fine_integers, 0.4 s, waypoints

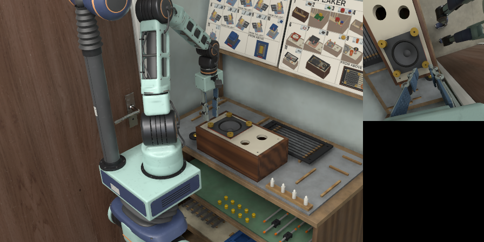R 406 167 179, 0 0 -100, -100 6 0, 35. Base. Camera -675 -999 1090, 54 67 -51, 75 -65 -7
40625,16747,17882,21585,-22819,-19,3459,0,0,0

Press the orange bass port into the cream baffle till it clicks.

44901,19487,18026,27998,-14183,-2,5830,-1,23,-2
